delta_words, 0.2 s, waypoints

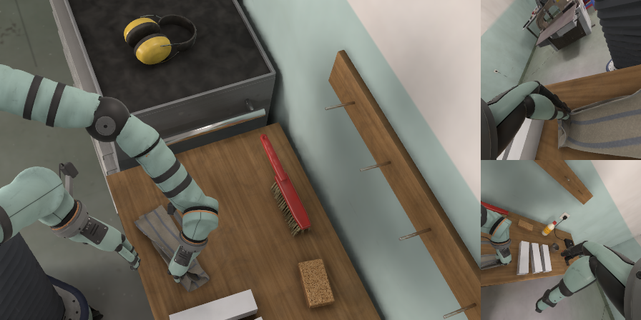R -161 1030 392, 0 100 0, 92 0 -38, 81, tips 13 -10 103, 18 89 104, 3 90 105. L -46 1383 480, 5 99 9, 42 -11 90, 0, tips 11 -36 105, 18 -40 105, 4 -41 106. Camera 2244, 6 87 50, 100 -7 0

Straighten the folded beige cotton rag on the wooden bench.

R right 0 L left 2 down 4 near 2 tipaway 2 cw 2 tipright 1t504474489i497515493m500507496
